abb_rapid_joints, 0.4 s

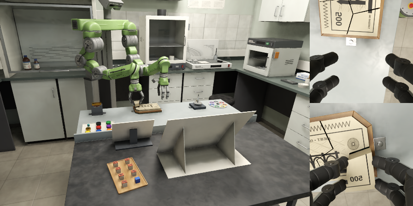R joints -11 -41 91 59 134 132 -81, 430 -122 63, 5 5 -100, -72 -69 -7, 28, tips 18 -23 146, 18 21 146, -18 25 146, -18 -28 146. L joints -19 20 37 61 108 161 90, 560 36 99, 0 0 -100, -80 60 0, 63, tips 18 40 147, 18 -40 147, -18 -40 146, -18 40 146. Torso joints 727. Base. Camera 1393 -1227 637, -54 76 -37, 81 59 2
T_ROB_R: MoveAbsJ [-10.9,-41.4,90.6,58.9,133.8,132.0,-80.8], vmax, fine, tool0;
T_ROB_R: g_MoveTo 28.0;
T_ROB_R: Set_thumb [18.4,-23.4,146.1];
T_ROB_R: Set_index [18.4,20.7,146.3];
T_ROB_R: Set_middle [-18.4,25.1,146.2];
T_ROB_R: Set_ring [-18.4,-28.3,146.4];
T_ROB_L: MoveAbsJ [-18.6,19.8,37.1,60.6,108.2,161.3,89.6], vmax, fine, tool0;
T_ROB_L: g_MoveTo 63.4;
T_ROB_L: Set_thumb [18.3,39.9,146.7];
T_ROB_L: Set_index [18.4,-39.5,146.9];
T_ROB_L: Set_middle [-18.4,-40.0,146.3];
T_ROB_L: Set_ring [-18.4,39.5,146.5];
Set_torso [727.4];
Set_base [0.0,0.0,0.0];

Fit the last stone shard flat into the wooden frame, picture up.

T_ROB_R: MoveAbsJ [-11.1,-40.2,87.3,61.3,133.5,132.6,-81.4], vmax, fine, tool0;
T_ROB_R: g_MoveTo 13.1;
T_ROB_R: Set_thumb [18.4,-9.9,141.6];
T_ROB_R: Set_index [18.4,0.5,138.4];
T_ROB_R: Set_middle [-18.4,6.1,140.2];
T_ROB_R: Set_ring [-18.4,-6.9,139.7];
T_ROB_L: MoveAbsJ [-18.6,19.1,39.3,59.0,108.3,161.2,89.7], vmax, fine, tool0;
T_ROB_L: Set_thumb [18.3,40.6,146.7];
T_ROB_L: Set_index [18.4,-39.4,147.0];
T_ROB_L: Set_middle [-18.4,-39.7,146.3];
T_ROB_L: Set_ring [-18.4,39.4,146.5];
Set_torso [723.7];
Set_base [0.2,0.0,0.0];
